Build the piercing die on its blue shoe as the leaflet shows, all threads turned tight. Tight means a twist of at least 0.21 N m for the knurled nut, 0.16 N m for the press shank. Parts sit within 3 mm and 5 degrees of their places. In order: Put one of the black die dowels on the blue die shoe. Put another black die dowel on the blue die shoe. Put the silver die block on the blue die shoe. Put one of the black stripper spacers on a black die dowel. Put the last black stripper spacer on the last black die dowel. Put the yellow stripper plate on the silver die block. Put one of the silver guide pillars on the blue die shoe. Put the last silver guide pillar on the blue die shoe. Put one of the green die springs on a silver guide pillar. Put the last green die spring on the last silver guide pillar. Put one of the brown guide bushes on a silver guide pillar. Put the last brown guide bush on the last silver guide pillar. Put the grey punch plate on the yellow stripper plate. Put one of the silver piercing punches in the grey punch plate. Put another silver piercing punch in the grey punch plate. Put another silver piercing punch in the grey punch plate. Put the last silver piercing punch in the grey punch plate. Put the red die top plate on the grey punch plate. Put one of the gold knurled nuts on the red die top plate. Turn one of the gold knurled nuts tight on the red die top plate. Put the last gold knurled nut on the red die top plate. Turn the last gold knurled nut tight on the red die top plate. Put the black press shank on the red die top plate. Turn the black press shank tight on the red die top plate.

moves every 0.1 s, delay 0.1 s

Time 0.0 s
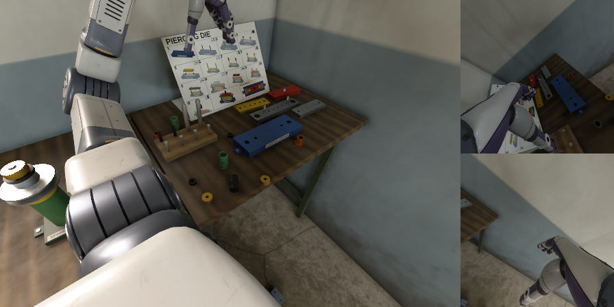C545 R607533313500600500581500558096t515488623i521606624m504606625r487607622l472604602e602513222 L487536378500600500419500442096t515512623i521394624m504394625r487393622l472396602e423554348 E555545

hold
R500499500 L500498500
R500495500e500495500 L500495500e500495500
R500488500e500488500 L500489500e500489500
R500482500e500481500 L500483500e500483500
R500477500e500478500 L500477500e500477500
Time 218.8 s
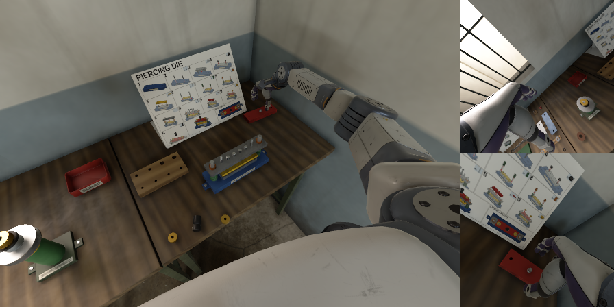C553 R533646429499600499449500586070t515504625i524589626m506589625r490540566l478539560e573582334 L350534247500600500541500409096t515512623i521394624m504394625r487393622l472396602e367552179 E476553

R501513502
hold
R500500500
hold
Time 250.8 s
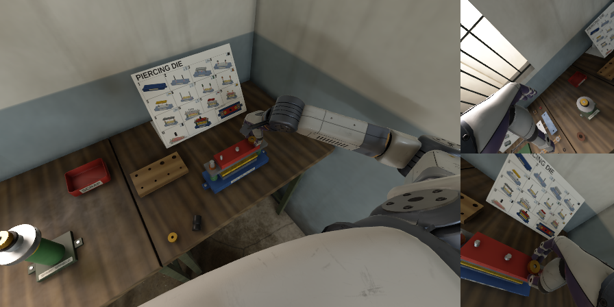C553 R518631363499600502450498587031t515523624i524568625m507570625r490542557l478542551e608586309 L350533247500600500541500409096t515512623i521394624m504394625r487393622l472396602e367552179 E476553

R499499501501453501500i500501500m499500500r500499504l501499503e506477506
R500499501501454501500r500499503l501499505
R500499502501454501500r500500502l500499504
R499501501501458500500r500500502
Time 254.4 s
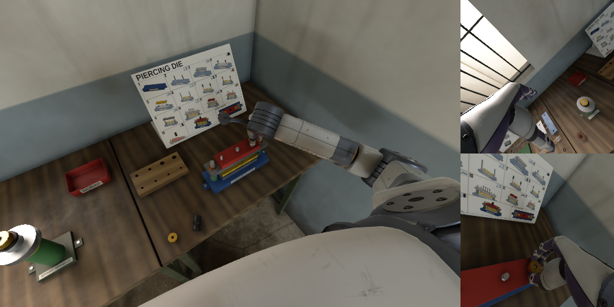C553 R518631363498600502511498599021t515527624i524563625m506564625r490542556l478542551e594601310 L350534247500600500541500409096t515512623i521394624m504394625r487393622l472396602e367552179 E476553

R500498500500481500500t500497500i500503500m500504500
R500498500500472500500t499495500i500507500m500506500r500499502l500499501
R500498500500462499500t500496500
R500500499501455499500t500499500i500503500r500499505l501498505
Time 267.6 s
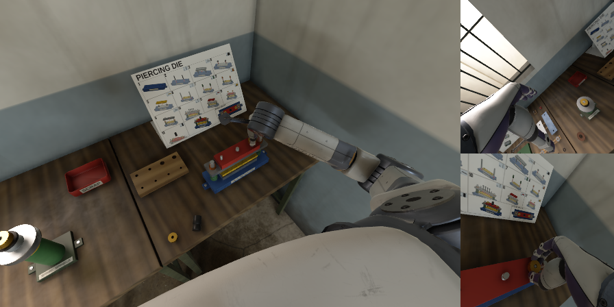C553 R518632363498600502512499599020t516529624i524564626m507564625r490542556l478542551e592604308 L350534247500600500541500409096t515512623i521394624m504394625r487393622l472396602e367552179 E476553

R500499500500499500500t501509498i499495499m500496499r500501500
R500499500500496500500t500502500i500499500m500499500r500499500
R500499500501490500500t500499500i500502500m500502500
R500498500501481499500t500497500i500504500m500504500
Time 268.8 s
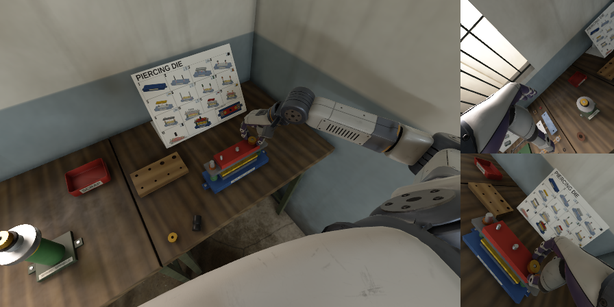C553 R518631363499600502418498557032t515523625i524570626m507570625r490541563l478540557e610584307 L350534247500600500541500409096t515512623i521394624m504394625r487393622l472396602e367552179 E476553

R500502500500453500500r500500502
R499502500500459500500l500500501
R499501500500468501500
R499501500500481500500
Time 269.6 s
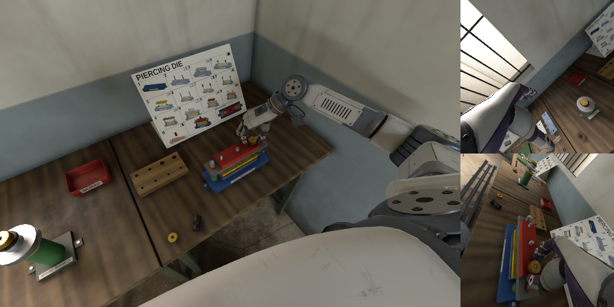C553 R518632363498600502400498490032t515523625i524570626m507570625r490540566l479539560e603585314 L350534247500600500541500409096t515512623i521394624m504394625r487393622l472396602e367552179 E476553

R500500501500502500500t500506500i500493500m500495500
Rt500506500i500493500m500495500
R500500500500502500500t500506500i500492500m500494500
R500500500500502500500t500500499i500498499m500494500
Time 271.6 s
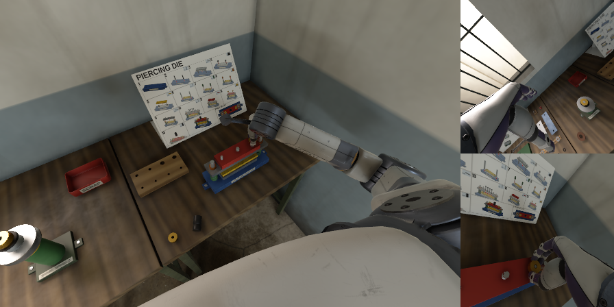C553 R518632363498600502511498599019t515529624i524563625m506564625r490542556l478541551e594603308 L350534247500600500541500409096t515512623i521394624m504394625r487393622l472396602e368552179 E476553

Rt501511497i499493498
Rt501513497m500495498
R500499500500498499500t501509498i499495499m500497499
R500499500500495499500t500502500i500499500m500499500
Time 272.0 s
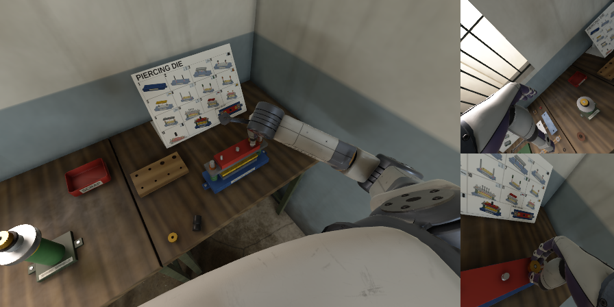C553 R518632363498600502512498599020t515529625i524563626m506564625r490543556l478542550e592604308 L350534247500600500541500409096t515512623i521394624m504394625r487393622l472396602e368552179 E476553

R501498500500489500500t500498500i500502500m500502500r500499500
R501498500500481500500t500497500i500504500m500504500
R501498500500471500500t500495500i500508500m500506500r500499501l500500501
R500499500501461499500t500495500i499506500m500504500r500499504l501497503
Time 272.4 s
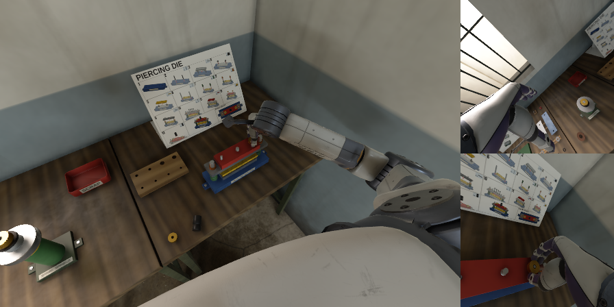C553 R518631363499600502495498600026t515525625i525566626m506567625r490542556l478542551e596601308 L350534247500600500541500409096t515512623i521394624m504394625r487393622l472396602e367552179 E476553

R500500500501455500500t500498500l501498505
R500500499501452500500r500499506l500499503
R500500500500451500500t500501500i500499500l500500505
R500499500500451500500r500500504
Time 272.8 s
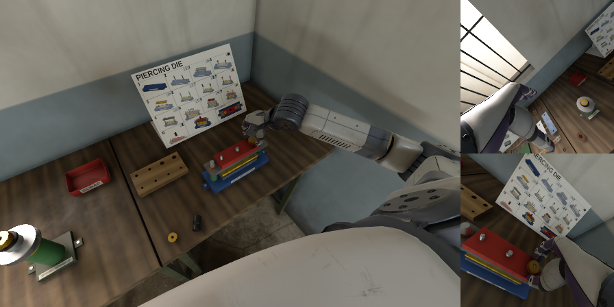C553 R518631363499600502440498580033t515522625i524571626m506570625r490541562l478540555e607590306 L350534247500600500541500409096t515512623i521394624m504394625r487393622l472396602e367552179 E476553

R500500500501451500500r500500502l501500504
R500500500501451500500r500500502
R499501500501453500500
R499502500500458501500
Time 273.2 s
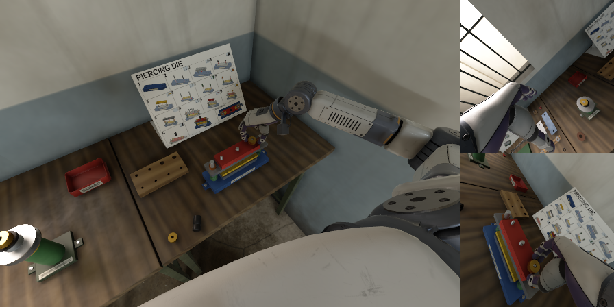C553 R518631363499600502404499528032t515523625i524570626m506570625r490541565l479539560e609582309 L350534247500600500541500409096t515512623i521394624m504394625r487393622l472396602e367552179 E476553

R499502500500468501500
R500501500500482500500
R500500500500493500500
hold
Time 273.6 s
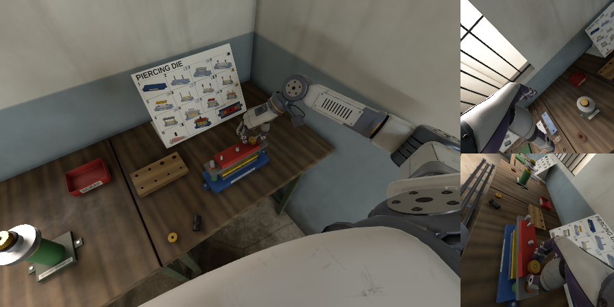C553 R518631363498600502400498491032t515523625i524570626m506570625r490541565l479539560e604585313 L350534247500600500541500409096t515512623i521394624m504394625r487393622l472396602e367552179 E476553

hold
Rt500504500i500495500m500497500
R500501500500501499500t500507500i500492500m500495500
R500501500500502499500i500492499m500495500
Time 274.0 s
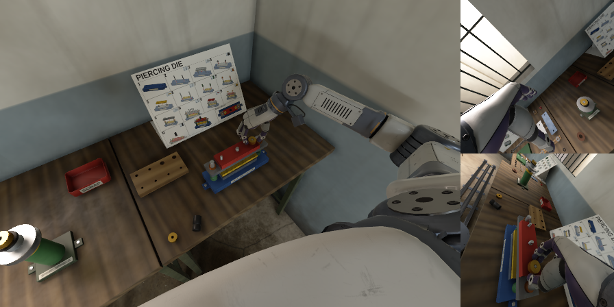C553 R518631363498600502400498491028t515525625i524567626m506569625r490541565l479539560e603585314 L350534247500600500541500409096t515512623i521394624m504394625r487393622l472396602e367552179 E476553

R500500500t500506499i500492499m500495500
R500500500500502500500t500501499i500498499m500495500
R500500500500503500500t500504499i499496499m500499499
R500500500500511500500t500511497i499494498m500497498r500500499l500500499
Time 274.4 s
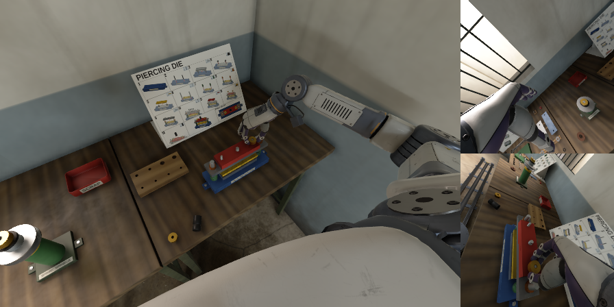C553 R518632363498600502400499494022t515527625i524563626m506564626r490541565l479539560e604585313 L350534247500600500541500409096t515512623i521394624m504394625r487393622l472396602e367552179 E476553

R501500501500521501500t501516496i499492498m500495498r500500497l500500497
R501500500499533501500m500495498
R501499500499542501500i498492498m500494498r500500497l501500497e514496486
R500500500499546501500t502515496i498491497m500493497r500500497
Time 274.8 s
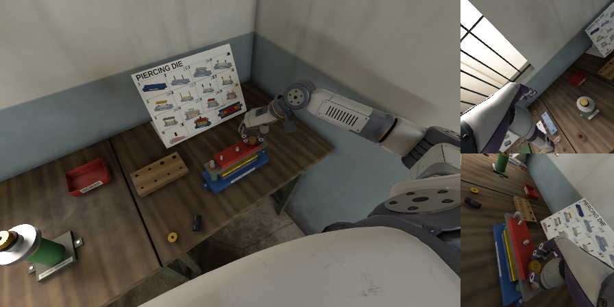C553 R518632363499600501403498525019t514530624i525563626m506565625r490541563l479539557e607583311 L350534247500600500541500409096t515512623i521394624m504394625r487393622l472396602e367552179 E476553

R500500500500548501500t503515496m500492497l501501498
R500500501500549501500i498491497r500500497l500500498
R500499501499550501500l500500498
R500499501499551501500r500501497l500500498
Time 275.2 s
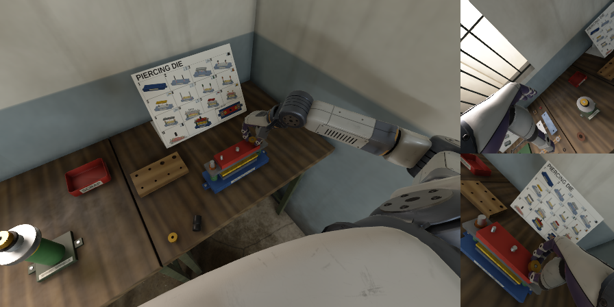C553 R518632363498600502436498577019t515529624i525563626m506565625r490541559l479540554e610585307 L350534247500600500541500409096t515512623i521394624m504394625r487393622l472396602e367552179 E476553

R500499501499551501500
R500499501500547500500l500501498
R501499501500539500500
R501499500500526500500r499501499l500501499
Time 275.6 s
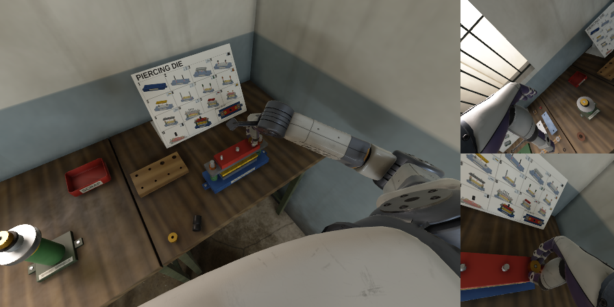C553 R518632363498600502495498600019t515529625i525563626m506564625r490541557l479541552e599599307 L350534247500600500541500409096t515512623i521394624m504394625r487393622l472396602e368552179 E476553

hold
hold
hold
hold
R500499501500496499500t502510497i499494498m500496498
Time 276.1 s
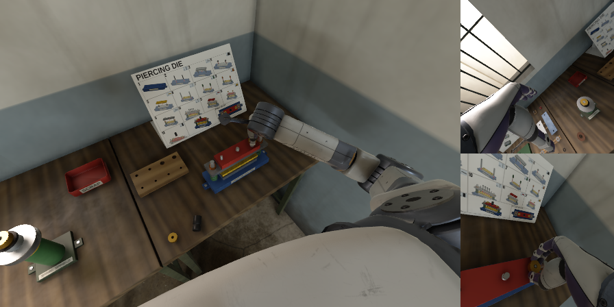C553 R518632363498600502512498599019t516529625i525563626m506564625r490542556l478541551e592604308 L350534247500600500541500409096t515512623i521394624m504394625r487393622l472396602e367552179 E476553

R500498501500491499500t500502500i500499500m500499500
R501497500500482500500t500499500i500502500m500502500
R501497500500473500500t500497500i500504500m500504500
R501498500501463500500t499495499i500508499m500507500r500500501l500500501
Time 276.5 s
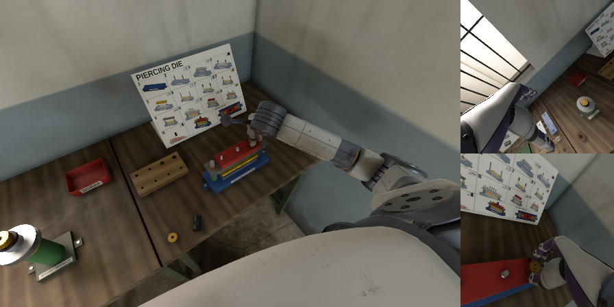C553 R518631363499600502501498600022t516527625i525564626m507565625r490542556l478541551e595602308 L350534247500600500541500409096t515512623i521394624m504394625r487393622l472396602e367552179 E476553

R500500500501456499500i499506499m500504500r500500503
R500501499501452500500t499498500r500499503l501498505
R499500499500451500500i499500500r500498507l500499503
R500500500500450500500t500501500r500499505
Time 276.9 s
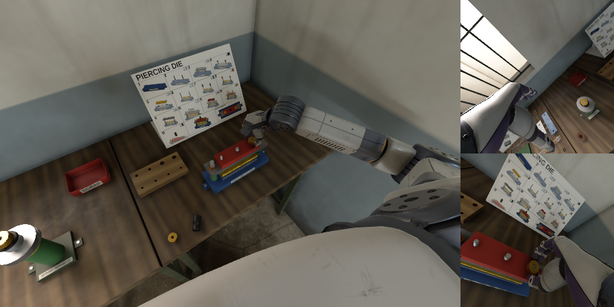C553 R518631363499600502450498586033t515522624i524571625m507570625r490542559l478540553e606591306 L350534247500600500541500409096t515512623i521394624m504394625r487393622l472396602e367552179 E476553

R500500500501450500500r500499504l500500502
R500500501501451501500r500500502
R500500501500453501500r500500502
R499501500500458500500l500500502
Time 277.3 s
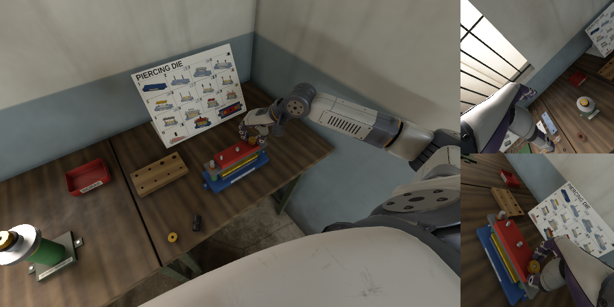C553 R518631363499600502408499538032t515523624i523570625m507570625r490540565l478540557e609582309 L350534247500600500541500409096t515512623i521394624m504394625r487393622l472396602e367552179 E476553

R499502500500465500500
R499502499500478500500
Rl501500501
hold
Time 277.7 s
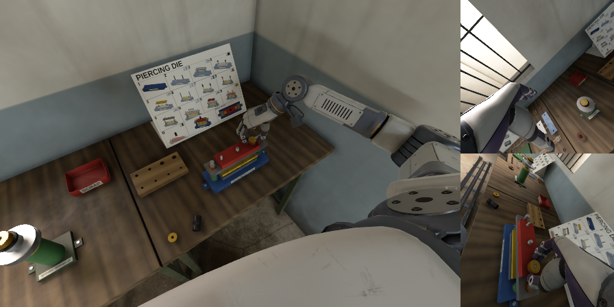C553 R518632363498600502400498492032t515523624i523570625m507570625r490540566l478540559e603585313 L350534247500600500541500409096t515512623i521394624m504394625r487393622l472396602e367552179 E476553

hold
hold
R500500501500501500500t500505500i500496500m500495500
R500500501500502500500
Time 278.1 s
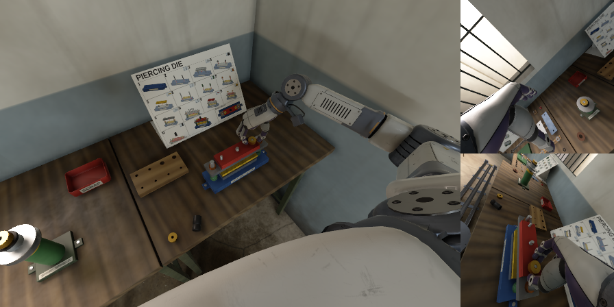C553 R518632363498600502400498491032t515523624i523570625m507570625r490540566l479540559e603585314 L350534247500600500541500409096t515512623i521394624m504394625r487393622l472396602e367552179 E476553

Rt500505500i500496500m500495500
R501500500500502500500t499500500i500496500m500495500
R500500500500502500500t500499500i500496500m500495500
R500500500500503500500t500502500i500501500m500499500
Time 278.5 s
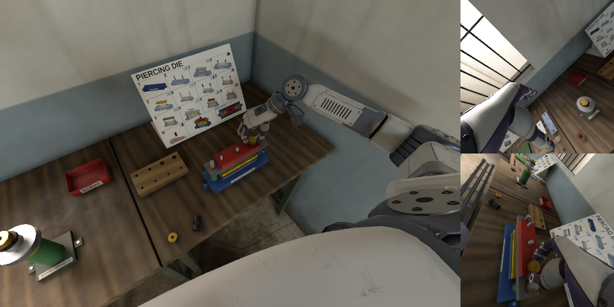C553 R518632363498600502400498493023t515527625i524566625m507565626r490540566l479540559e603585313 L350534247500600500541500409096t515512623i521394624m504394625r487393622l472396602e367552179 E476553

R501500500500511500500t501508498i500498499m500497498r500500499
R501500500500521500500t501514496i499496498m499495497r500500497l500500497
R501500499500533501500t501515496i499494498m499493497
R500500499500542501500r500500497e515497485
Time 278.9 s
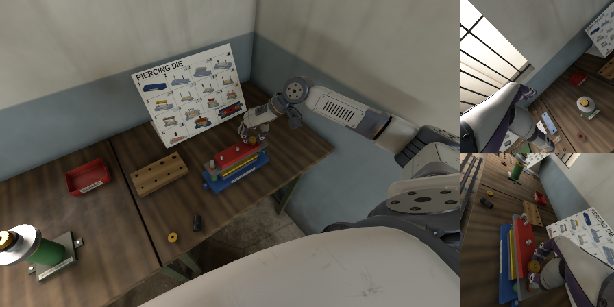C553 R518632363499600502400499507021t515529624i524565625m506564625r490540565l479540558e606584312 L350534247500600500541500409096t515512623i521394624m504394625r487393622l472396602e367552179 E476553

R500500499499546501500i499493499r500500497l501501498
R499500500499547501500m500492497l501501498
R500500500499548501500r500500497l501501498
R500500500500550501500l500500498
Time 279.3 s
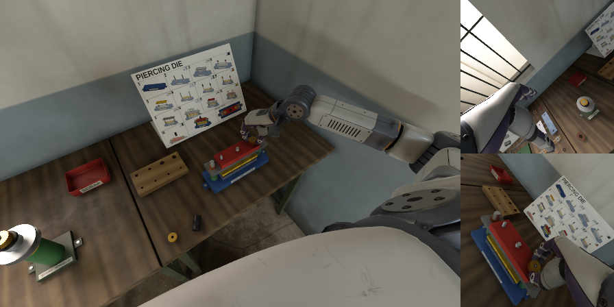C553 R518631363499600501420498560020t514529624i523565625m506564625r490540561l479541555e610584307 L350533247500600500541500409096t515512623i521394624m504394625r487393622l472396602e367552179 E476553

R500500500500552501500r500501497l500500498
R500500501499552501500
R500500501499547500500r500501498l500501498
R500500501499539500500
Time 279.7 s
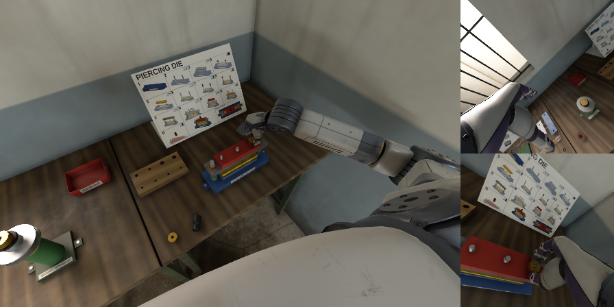C553 R518631363497600502474498596020t514529624i524564625m506564625r490541558l479541553e603595307 L350533247500600500541500409096t515512623i521394624m504394625r487393622l472396602e367552179 E476553

R500500500500526499500
Rt502514496i499494498m500494498r500501499
hold
hold
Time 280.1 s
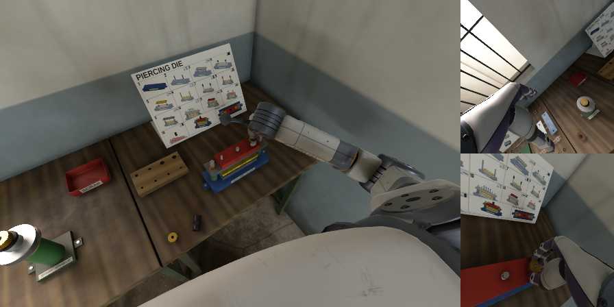C553 R518631363498600502511498599020t514529624i523564625m506563625r490541557l478542551e593604308 L350533247500600500541500409096t515512623i521394624m504394625r487393622l472396602e368552179 E476553

R500499501500496500500t502509498i499496499m500496499
R500499501500491500500t500502500i500499500m500499500
R500498501500482500500t500499500i500501500m500502500
R500498500500474499500t499497500i500504500m500504500
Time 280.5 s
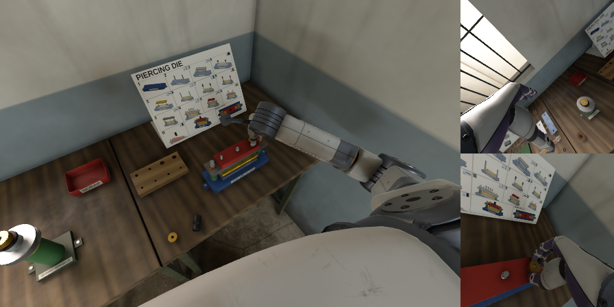C553 R518631363498600502507498600021t515528625i523564625m506563625r490542556l478542551e594603308 L350533247500600500541500409096t515512623i521394624m504394625r487393622l472396602e367552179 E476553

R500498500500464499500t500496500i500505500m500505500
R500499499500457499500
R501500499501452500500m500503500r500500503l500499503
R501500500501451500500r500499504
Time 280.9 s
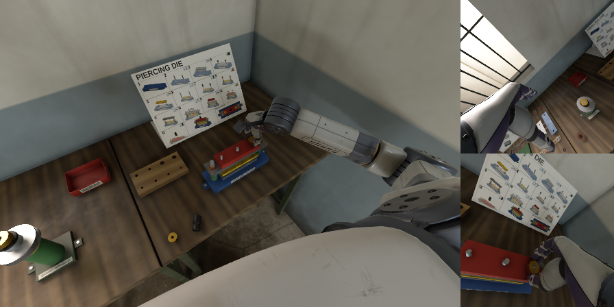C553 R518631363499600501464498593030t515524625i523569625m506568625r490542556l478542551e604594307 L350533247500600500541500409096t515512623i521394624m504394625r487393622l472396602e367552179 E476553

R501500500501451500500r500497504l501498506
R500500501500452500500r500499505
R500501501500452500500r500500504l500500503
R500501501500452500500r500501503l500500502
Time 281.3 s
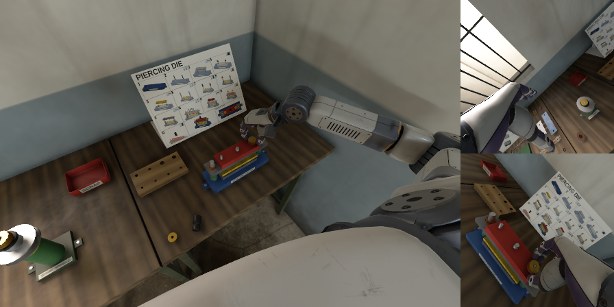C553 R518631363499600502415498553032t515523625i523570625m506570625r490540562l479539557e610583308 L350533247500600500541500409096t515512623i521394624m504394625r487393622l472396602e367552179 E476553

R499502500500457500500r500500502
R499501500500465501500r500500502
R499501499500479501500l500500501
R500500499500491500500
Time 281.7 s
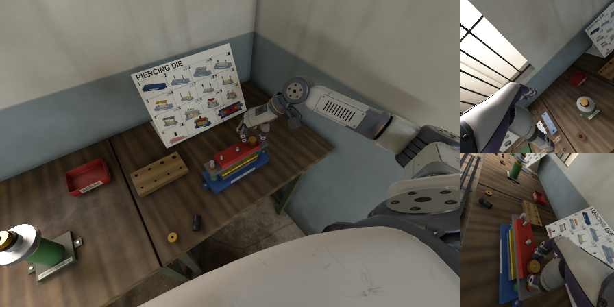C553 R518631363498600502400498499032t515523625i523570625m506570625r490540565l479539559e604585313 L350533247500600500541500409096t515512623i521394624m504394625r487393622l472396602e367552179 E476553

R500500499
hold
hold
R500501501t500506500i500495500m500495500
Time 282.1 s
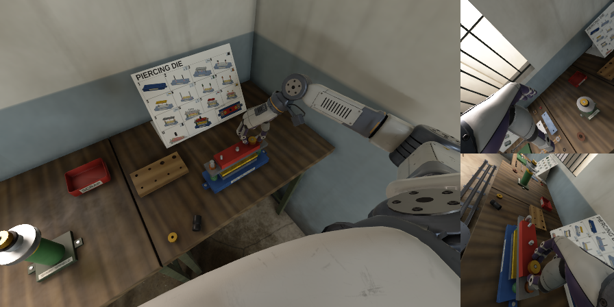C553 R518631363498600502400498491032t515523625i523570625m506570625r490540566l478539560e603585314 L350533247500600500541500409096t515512623i521394624m504394625r487393622l472396602e367552179 E476553

R500501501500501500500
R500500500500502500500t500506500i500495500m500495500
Rt500506500m500495500
R500500500500502500500t500500499i500499500m500497500
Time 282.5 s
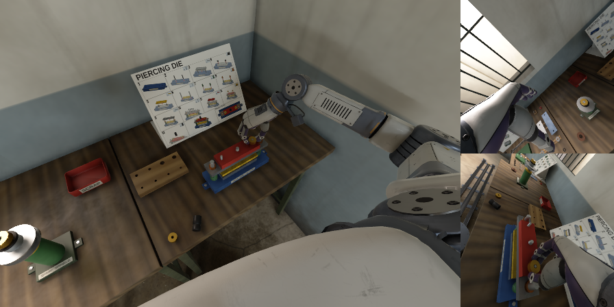C553 R518631363498600502400498492022t515528625i524566626m506565626r490540566l478539560e603585313 L350533247500600500541500409096t515512623i521394624m504394625r487393622l472396602e367552179 E476553

R500500500500504500500t501506498i500496499m500497499
R500500500500511500500t502512496i499494498m500495497r500500497l500500498
R501500500500520500500t502512497l501500497
R501500499500533501500r500500497
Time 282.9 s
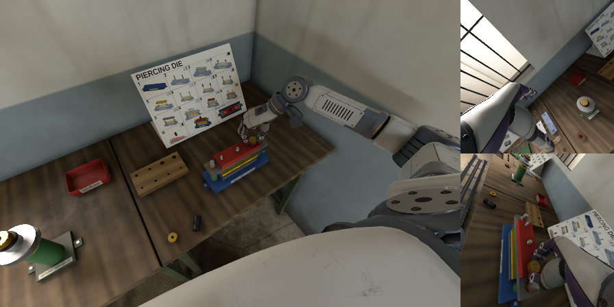C553 R518632363498600502400498502020t514529624i524564625m507564625r490540564l478540558e604585313 L350533247500600500541500409096t515512623i521394624m504394625r487393622l472396602e367552179 E476553

R500500499500542501500r500500497l501501498e515496484
R500500499499546501500t502512497i499493498m499495498l500500498
R500500500499547501500t502513497i499492498m499493498r500500497l500500498
R500500500499548501500t503514496l500500498
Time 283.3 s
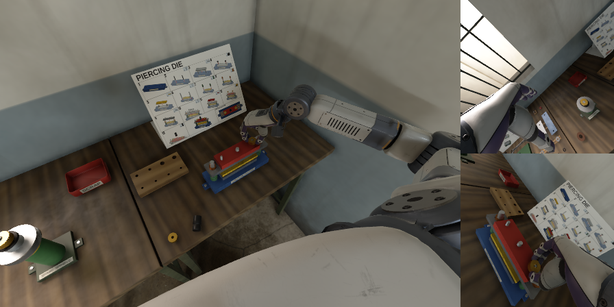C553 R518632363498600501415498553020t514530624i524565625m506564625r491540561l479540555e609584308 L350534247500600500541500409096t515512623i521394624m504394625r487393622l472396602e367552179 E476553

R499500500500550501500r500500497l500501498
R499500501500552501500l500501498
R500500501500552501500r499501498l500501498
R500499501499547500500
